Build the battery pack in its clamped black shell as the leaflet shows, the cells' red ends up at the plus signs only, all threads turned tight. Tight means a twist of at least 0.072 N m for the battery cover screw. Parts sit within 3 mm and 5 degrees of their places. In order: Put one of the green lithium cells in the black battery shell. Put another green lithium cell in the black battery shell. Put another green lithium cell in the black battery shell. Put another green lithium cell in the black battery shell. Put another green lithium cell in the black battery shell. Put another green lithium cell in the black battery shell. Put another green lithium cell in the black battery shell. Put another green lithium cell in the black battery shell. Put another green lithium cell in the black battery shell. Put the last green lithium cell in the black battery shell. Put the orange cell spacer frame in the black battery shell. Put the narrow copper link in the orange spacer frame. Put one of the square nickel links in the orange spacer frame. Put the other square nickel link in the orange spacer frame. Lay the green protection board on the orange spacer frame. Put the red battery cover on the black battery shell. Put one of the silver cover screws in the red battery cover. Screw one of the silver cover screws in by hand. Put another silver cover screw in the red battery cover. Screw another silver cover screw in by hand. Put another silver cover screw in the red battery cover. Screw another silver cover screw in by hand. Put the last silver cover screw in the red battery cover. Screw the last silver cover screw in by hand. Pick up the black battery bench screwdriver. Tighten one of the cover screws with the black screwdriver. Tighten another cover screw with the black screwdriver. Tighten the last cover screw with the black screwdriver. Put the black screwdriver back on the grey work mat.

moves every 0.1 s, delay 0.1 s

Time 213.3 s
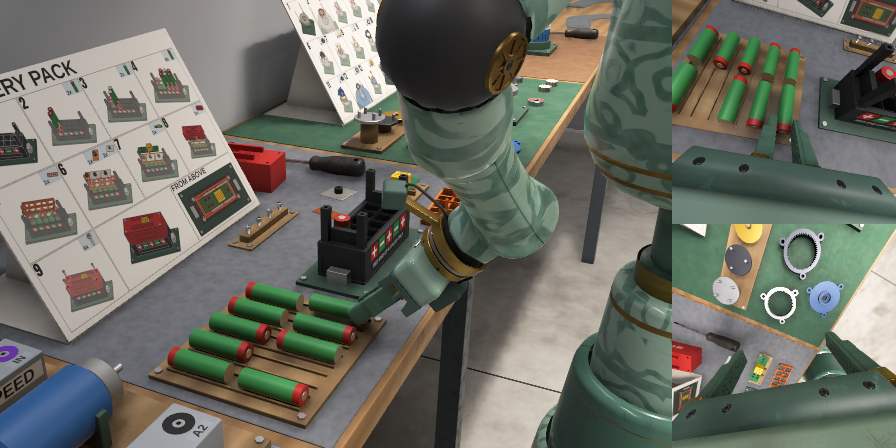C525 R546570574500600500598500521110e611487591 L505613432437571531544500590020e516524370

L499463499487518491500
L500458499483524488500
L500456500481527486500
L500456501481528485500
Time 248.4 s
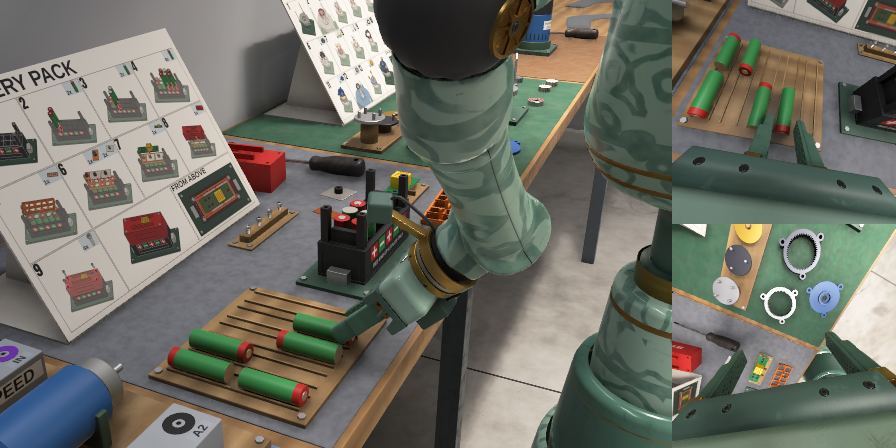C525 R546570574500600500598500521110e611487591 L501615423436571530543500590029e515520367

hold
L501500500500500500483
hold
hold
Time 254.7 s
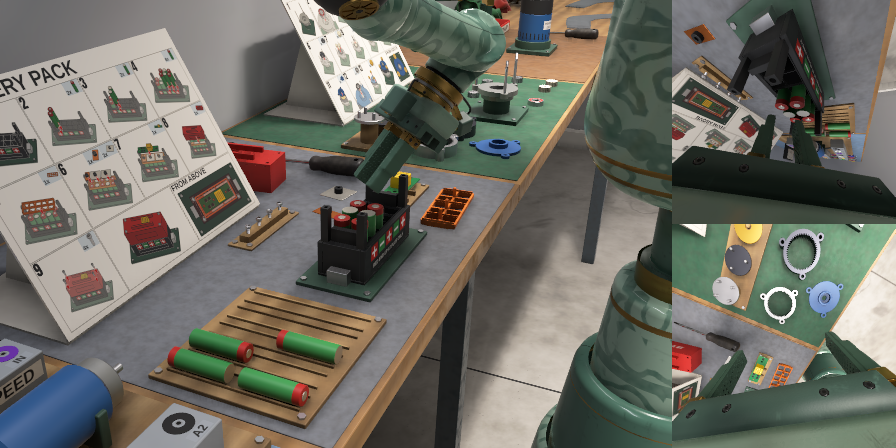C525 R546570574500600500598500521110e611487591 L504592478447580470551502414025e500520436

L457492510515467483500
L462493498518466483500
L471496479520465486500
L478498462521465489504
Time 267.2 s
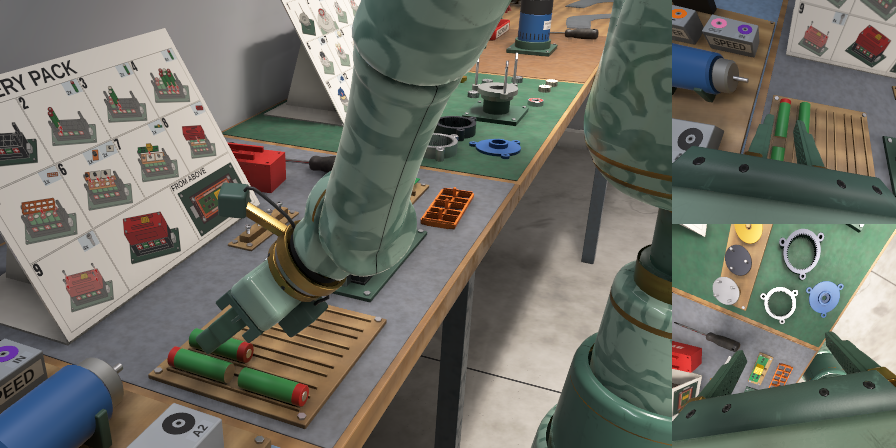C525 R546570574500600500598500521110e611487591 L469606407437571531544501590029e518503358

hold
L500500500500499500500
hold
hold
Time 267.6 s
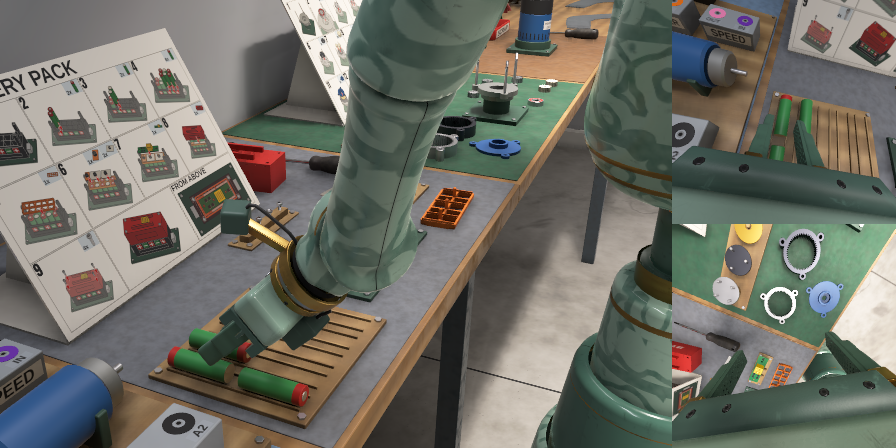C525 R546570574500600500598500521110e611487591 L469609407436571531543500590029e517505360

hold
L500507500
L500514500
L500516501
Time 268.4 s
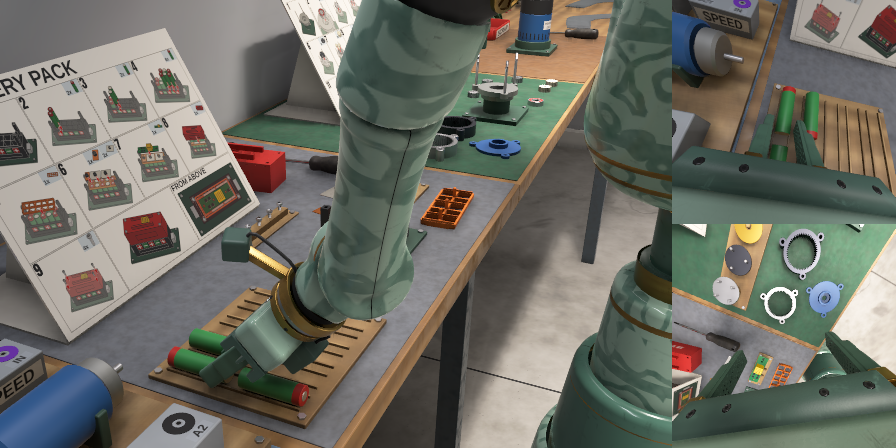C525 R546570574500600500598500521110e611487591 L469616407436571531543500590029e515511363

L500500499500500501483
hold
hold
L501500500
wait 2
L500490500499500499500
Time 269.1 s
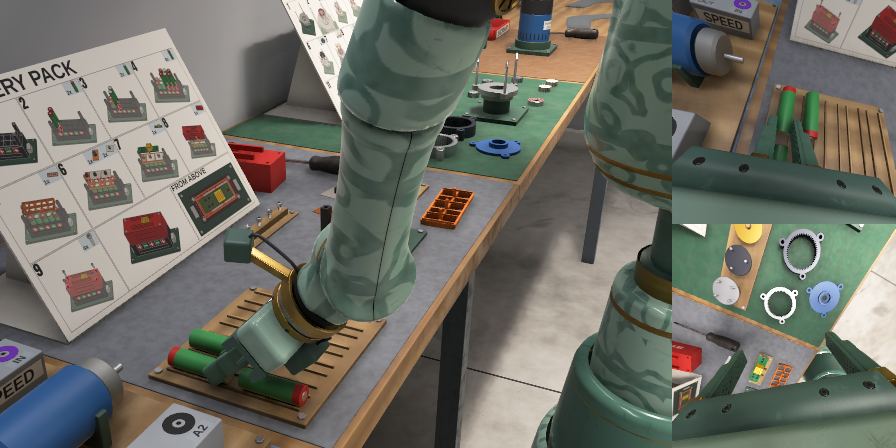C525 R546570574500600500598500521110e611487591 L469615407436570531543500590020e515511363

L500477500498501499500
L499461499493506500500
L500450499488510500500
L500445500485513499500
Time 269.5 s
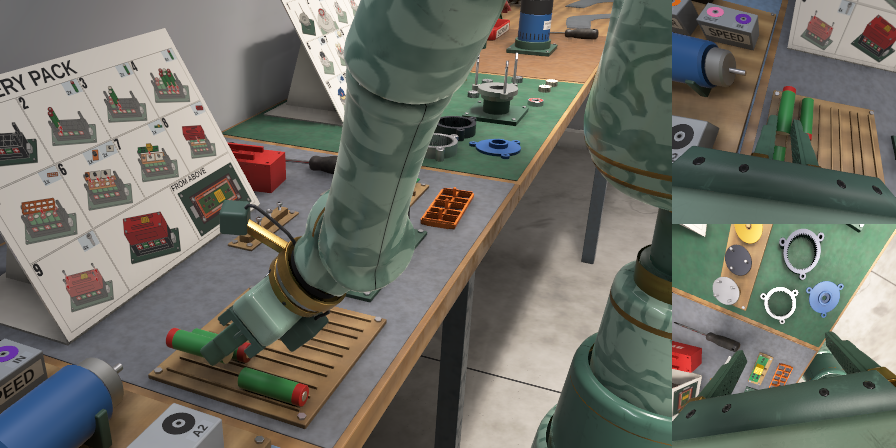C525 R546570574500600500598500521110e611487591 L469607407437572529546504589020e518504359

L501446501484514498500
Re500500501 L500445501484515498500e524475483
Re499500500 L500440500482517499500e521474487
L501436502479519499500
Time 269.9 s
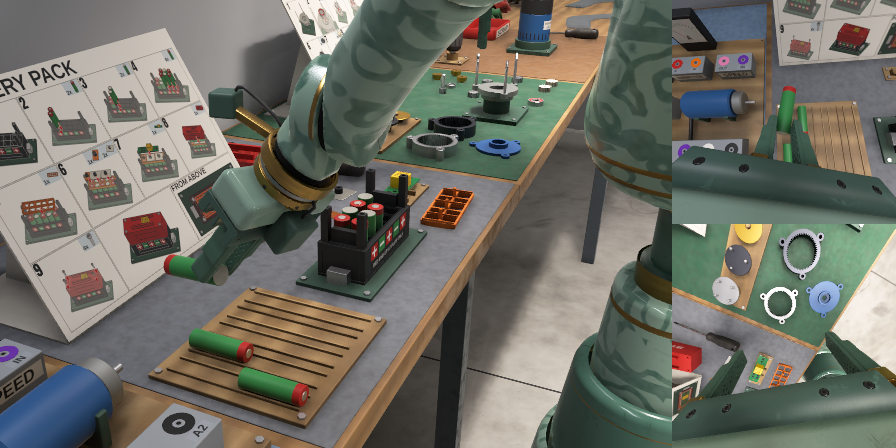C525 R546570574500600500598500521110e611487591 L469581407445580523564523573020e531489348

L507439511477520498500
L514448521476521497500
L522463535475521498500
L528479547476521498500
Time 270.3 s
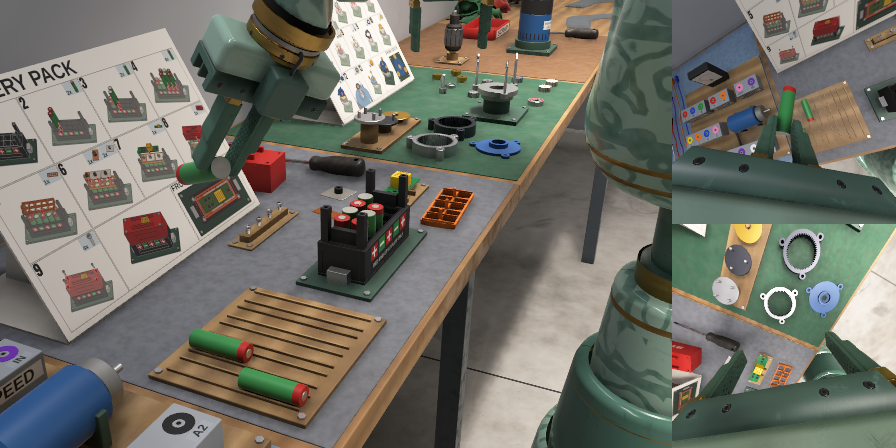C525 R546570574500600500598500521110e611487591 L473557413453588510582540540020e529487348

L532491554477520498500
L533497557478519498500
L534499559479518499500e441538574
L535499560479518499500e445523589
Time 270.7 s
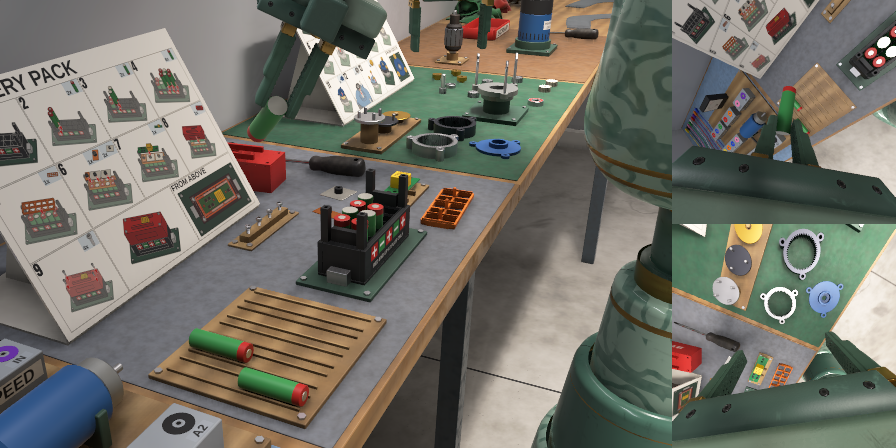C525 R546570574500600500598500521110e611487591 L487554435457590494590543501020e507503370

L535498561479519500500e453504600
L536499561479520499500e465479608
L536499559479519499500e480462611
L534501554479518499500e498463606
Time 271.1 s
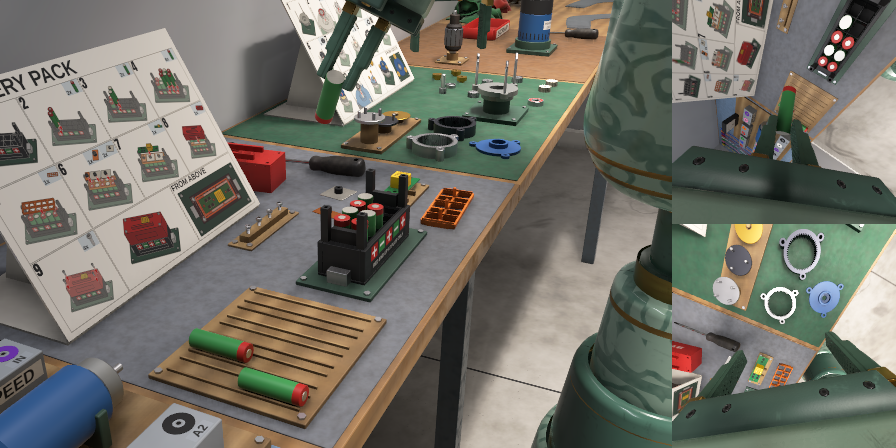C525 R546570574500600500598500521110e611487591 L501554460454586479586537464020e492496415

L531510547479518498500e513480594
L526523538479519498500e519500575
L517540524480519498500e520522554
L509551512481518498500
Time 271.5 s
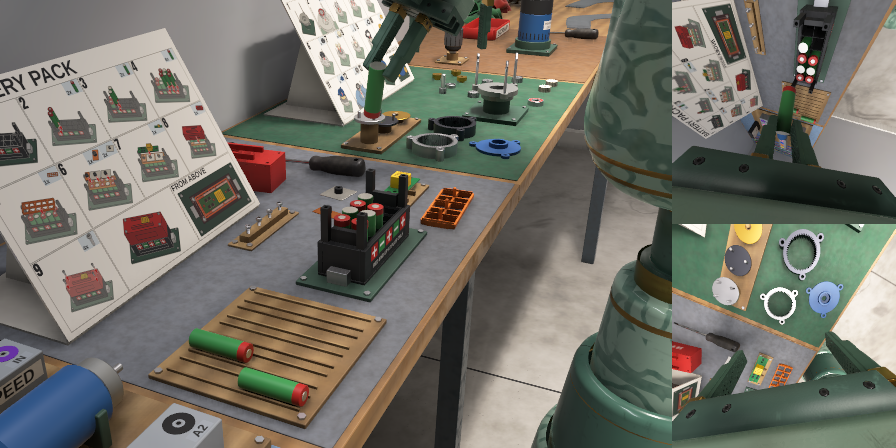C525 R546570574500600500598500521110e611487591 L513561478448578465572519434020e498494448

L503551504484515497500
L502543501488512498500
L501531500493507499500e509523506
L501519500
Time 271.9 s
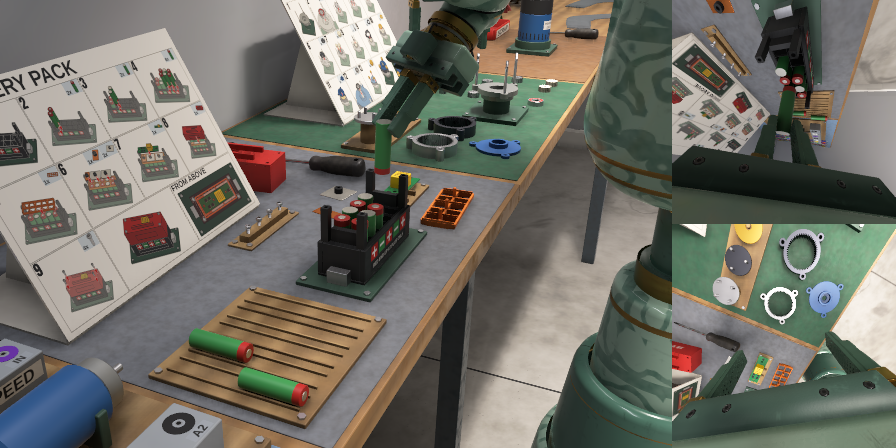C525 R546570574500600500598500521110e611487591 L514578480443571459559502419020e503507453

L501509500500501499500
hold
hold
hold
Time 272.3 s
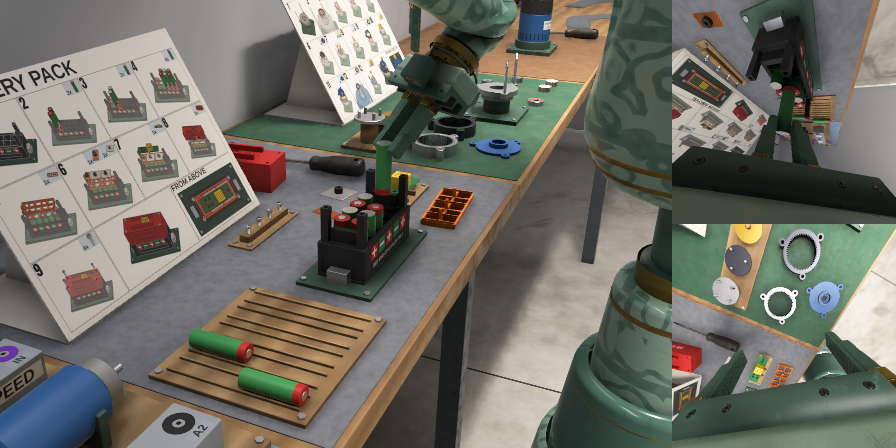C525 R546570574500600500598500521110e611487591 L514584480442571459557499418020e505511454

hold
L500507500
L500515500
L501519500
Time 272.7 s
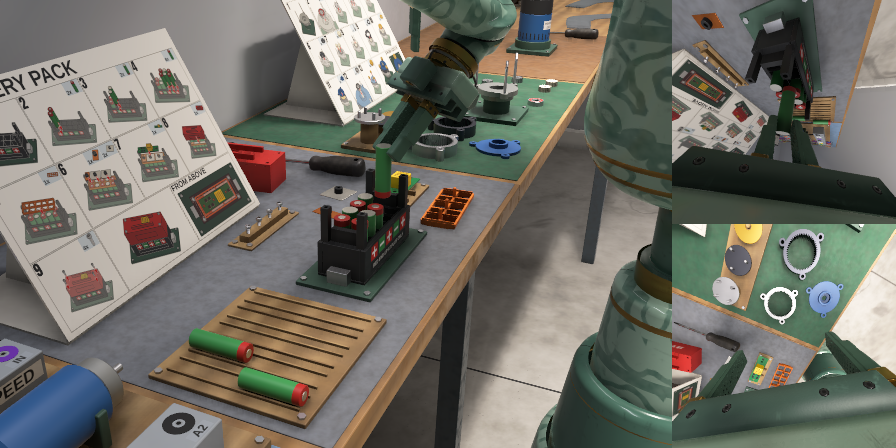C525 R546570574500600500598500521110e611487591 L514586480442571459557499418020e505512454

L501518500501500500500
L501519499
L500520499
L500521500
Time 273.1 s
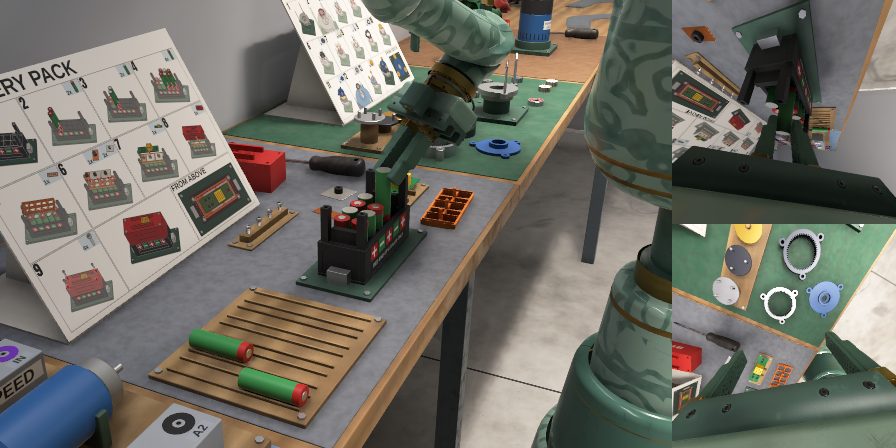C525 R546570574500600500598500521110e611487591 L514594480442571460557500418020e507519453

L501519500
L501511500
L500504500
hold
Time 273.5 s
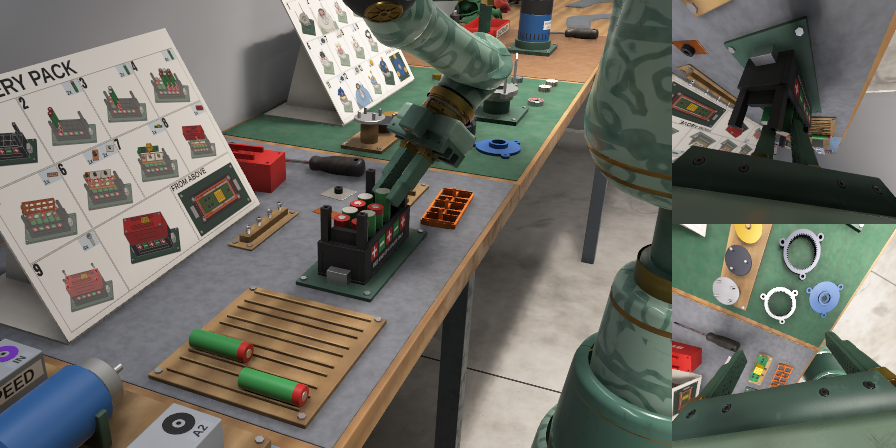C525 R546570574500600500598500521110e611487591 L514600480442571460557500418020e509525452

hold
hold
L501501500500500500510
L501501500500500500505
hold
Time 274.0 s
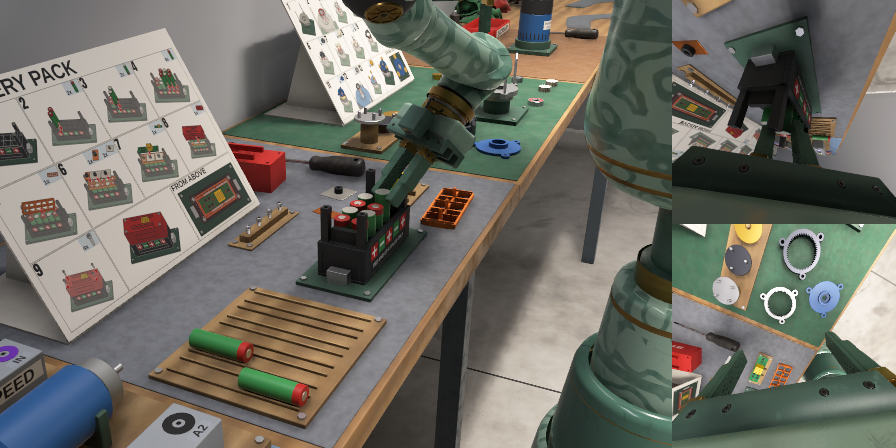C525 R546570574500600500598500521110e611487591 L514601480443572460557500418030e509525451

hold
L501494499
L501484499e494490501
L500467500503497501500e488475500
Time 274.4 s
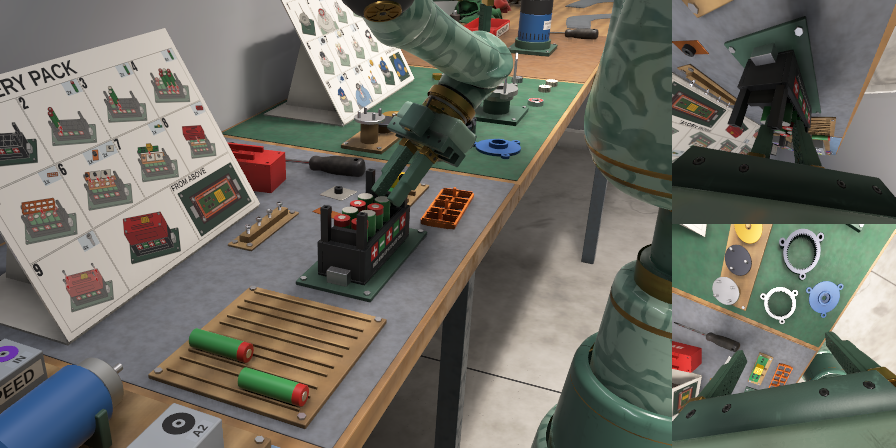C525 R546570574500600500598500521110e611487591 L514599480442571460557500418025e509524451

L500450500510491501500
L498442497516485501500
L495444491521481501500
L487456480524478502504e476464458
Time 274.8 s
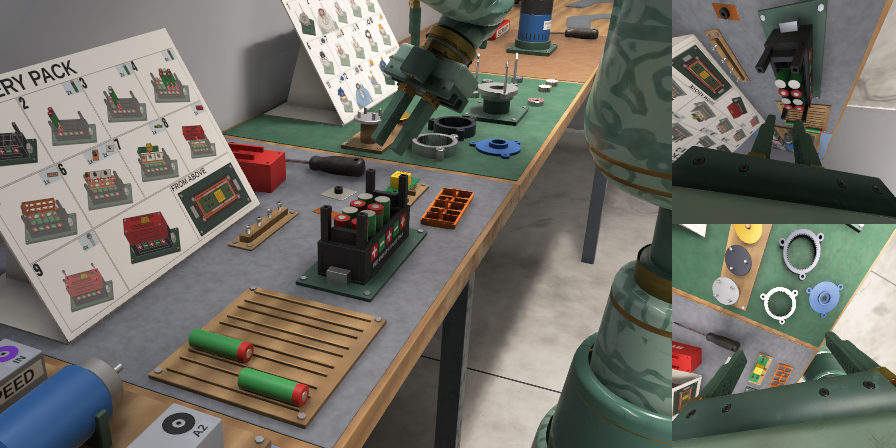C525 R546570574500600500598500521110e611487591 L514579479447577465568514428025e502509450

L478473466525477502500
L470487453525477502500
L465495446526477502500
L464499442526476502500
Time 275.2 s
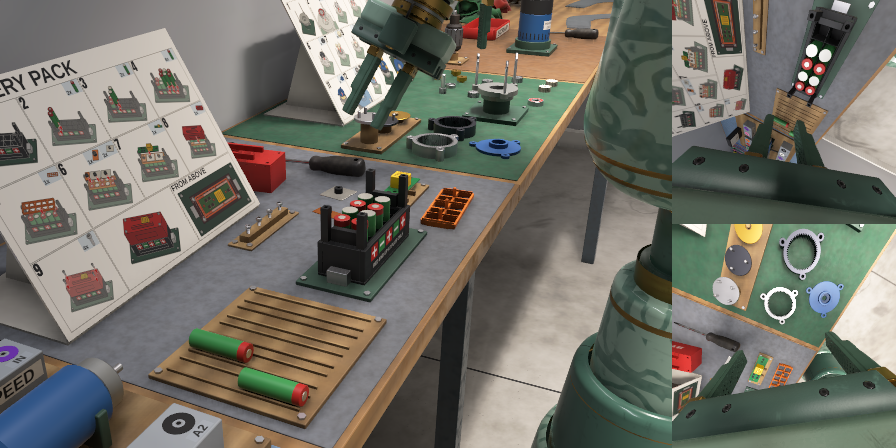C525 R546570574500600500598500521110e611487591 L502569462455587482587538469029e492500412

L464500441526476502500
L463500441526476503500
L463499440526477503500
L464502442526476503500
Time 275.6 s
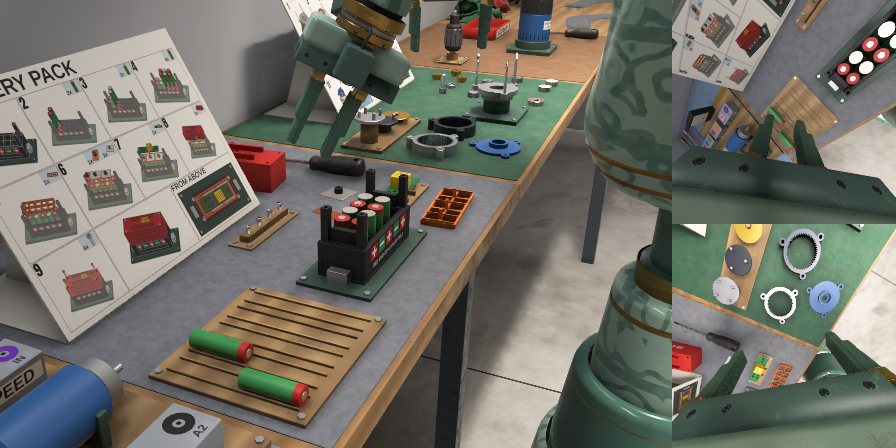C525 R546570574500600500598500521110e611487591 L487569437456590500588544516029e508499368

L465507444528475503500
L469519453529475503500
L476535465530474503500
L486547479528475503500
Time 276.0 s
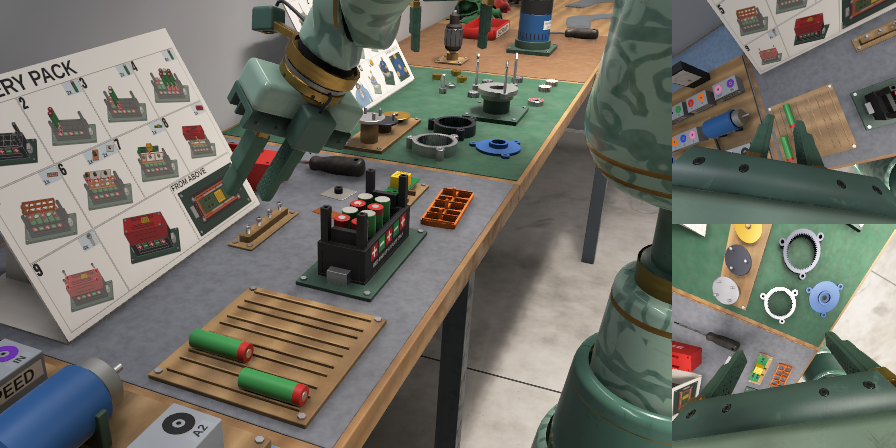C525 R546570574500600500598500521110e611487591 L474577418448583519572531562029e526493351

L495554491525478502500
L500554498522482501500
L502551501520484501500
L502544502517486501500
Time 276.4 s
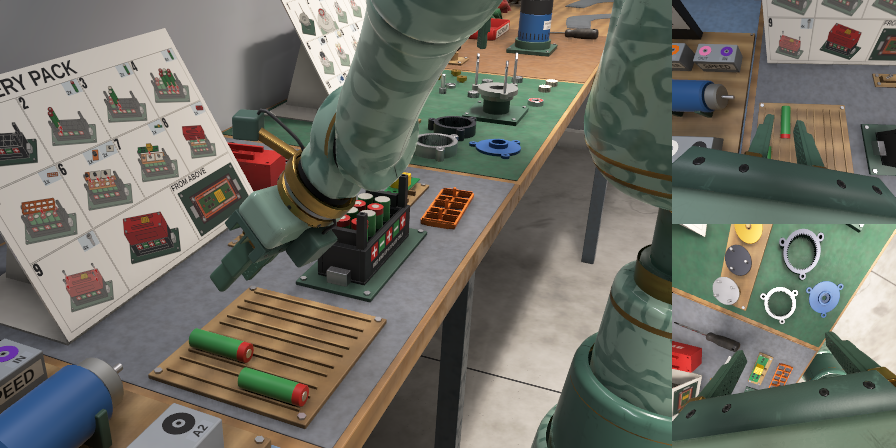C525 R546570574500600500598500521110e611487591 L472599415439574528550508586029e519501357

L502532502511491501500
L502520502
L501510501501499500500
hold
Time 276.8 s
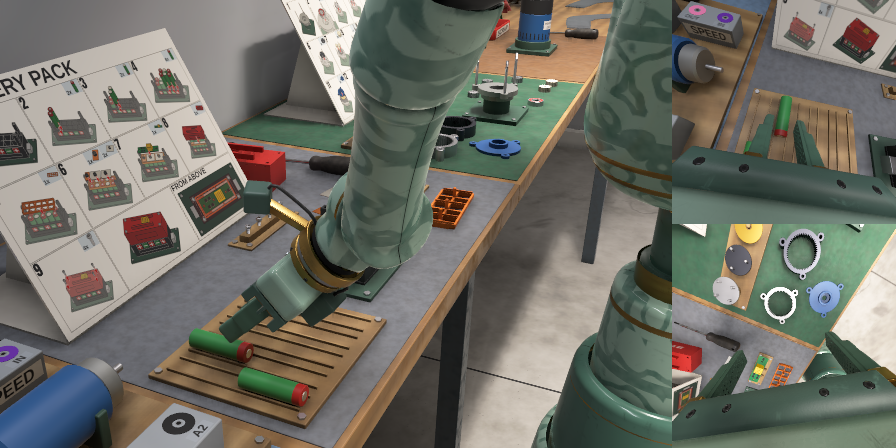C525 R546570574500600500598500521110e611487591 L473608415436571530543500590029e516508361

hold
hold
hold
L501506501
L502513501
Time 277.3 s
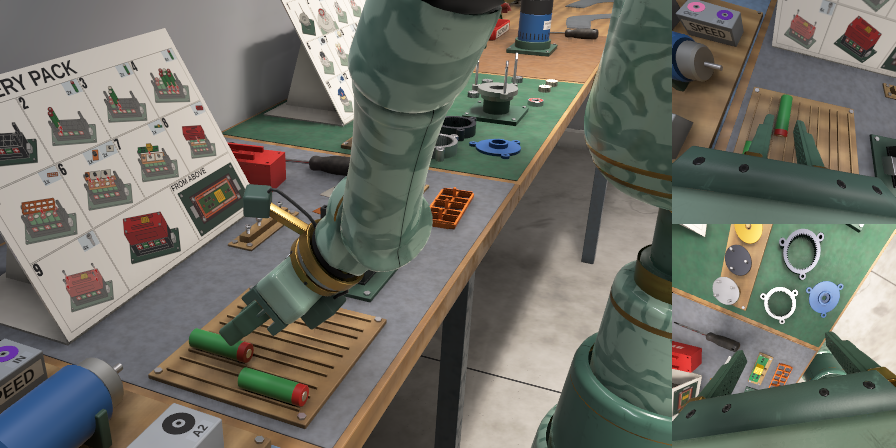C525 R546570574500600500598500521110e611487591 L473609415437571530543500590029e516508361

L502516500500500501500
L501514500
L501509500
L500504500
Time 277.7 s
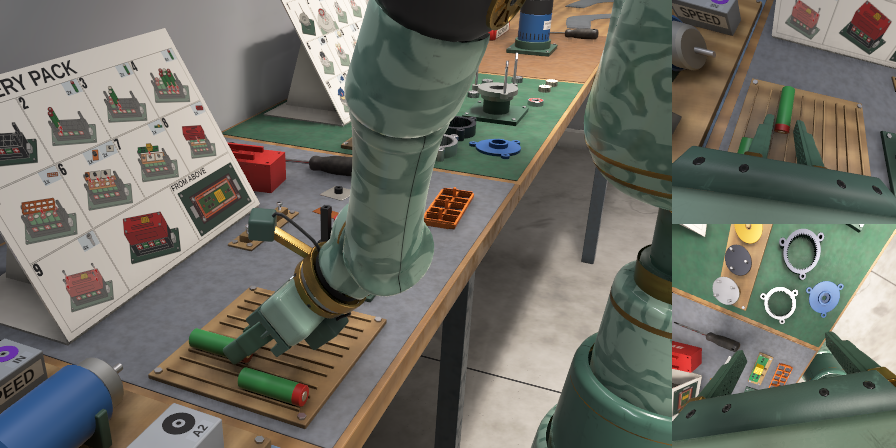C525 R546570574500600500598500521110e611487591 L473615416436570531543500590029e515513364

hold
hold
L501499500500500500483
hold
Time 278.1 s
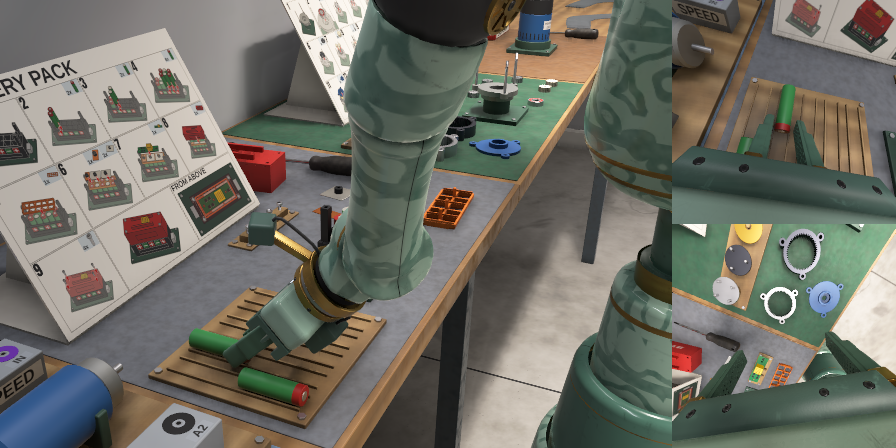C525 R546570574500600500598500521110e611487591 L473616416436571530543500590029e515514365

hold
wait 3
L500488499
L500475499499501498500
L500461499496504495500
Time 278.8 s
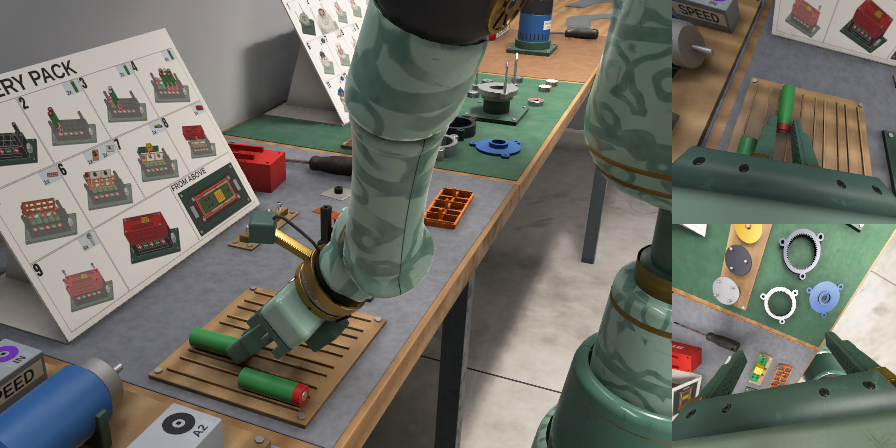C525 R546570574500600500598500521110e611487591 L473612415436571530543500590020e516510362

L499452499493507491500
L500449500492508490500
L500451501493509490500
L500454501494509490500
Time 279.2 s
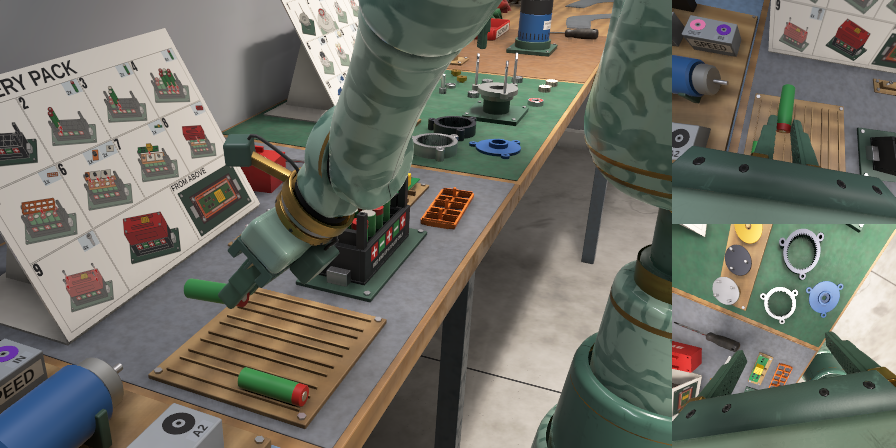C525 R546570574500600500598500521110e611487591 L473593415448581528551503586020e523496353

L500453501493508489500
L501449502492509488500
L503445504491511487500
L508446514489513485500
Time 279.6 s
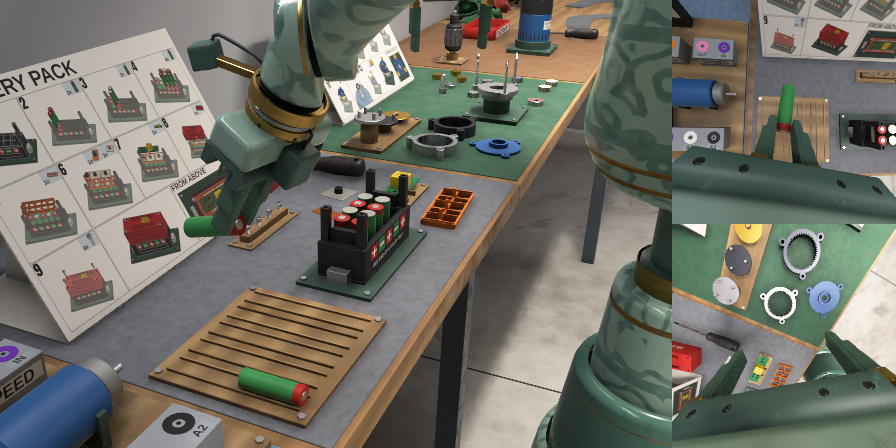C525 R546570574500600500598500521110e611487591 L473573416465591524562503578020e529490349

L514450525486514483500
L521463541484515484500
L526479554483515485500e444510551
L530491562482514487500e440506567
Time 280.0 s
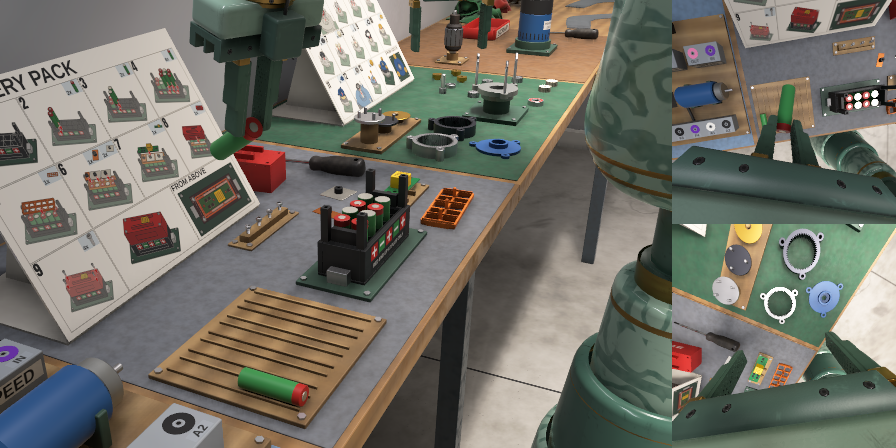C525 R546570574500600500598500521110e611487591 L480555428490599510577501564020e513494361

L531496564482513489500
L533499564483513490500
L533499564484513491500
L533499563483512491500
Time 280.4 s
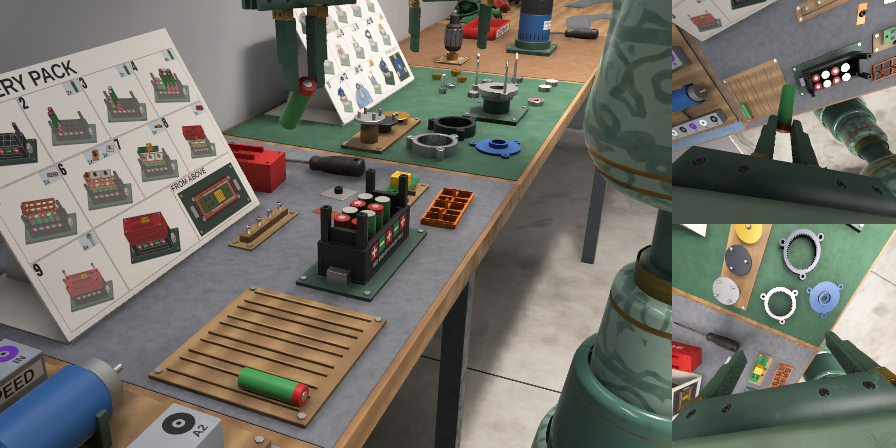C525 R546570574500600500598500521110e611488591 L491554451505599488587502549020e497494386

L533500563483512492500
L531505559482513493500
L528512553482514494500
L521529539482513494500
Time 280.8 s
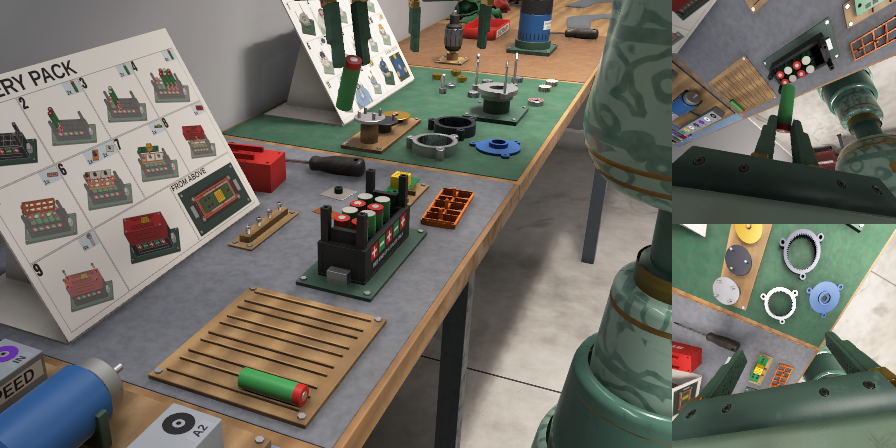C525 R546570574500600500598500521110e611487591 L506556480512589457595501530020e495490438

L513546523482513495500e529536563
L507554510484512496500e530546547
L503552503487511497500
L501540499491507499500
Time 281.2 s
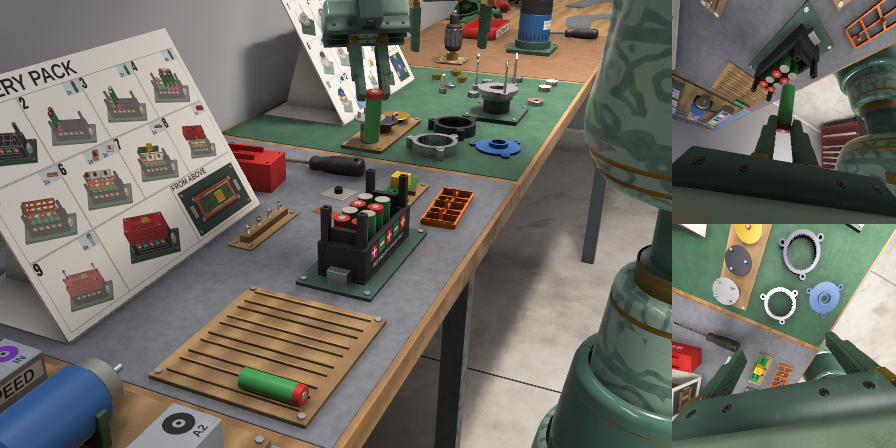C525 R546570574500600500598500521110e611487591 L510574489509575434599500513020e507506460

L500527498496503500500
L499514498
L500506499
hold
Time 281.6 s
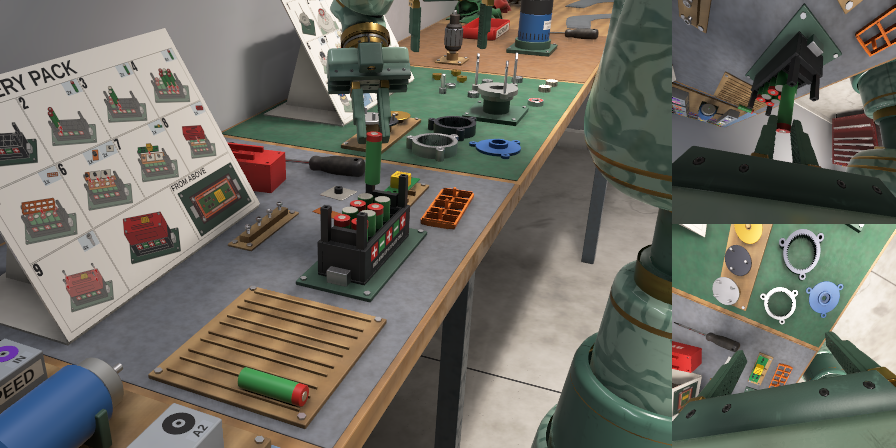C525 R546570574500600500598500521110e611487591 L510583489506571429600500508020e511512463

hold
hold
hold
L500507498499501500500
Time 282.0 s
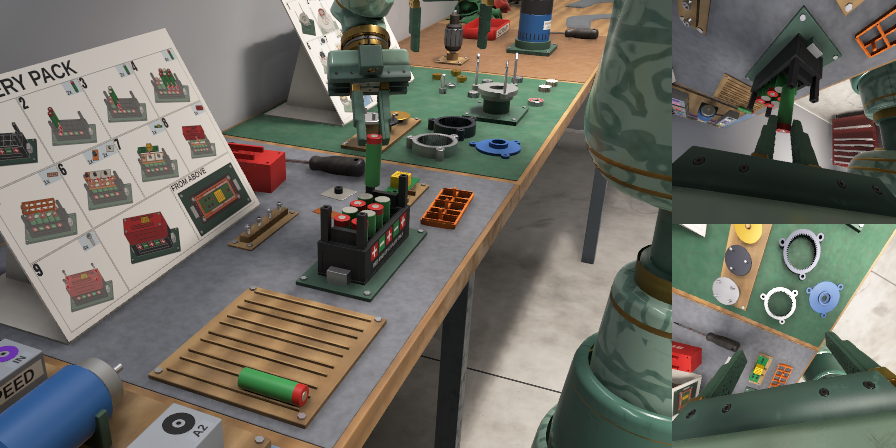C525 R546570574500600500598500521110e611487591 L510584489506571430600500508020e511513463

L500514498499501499500
L500518499499500499500
L500518500
L500519500
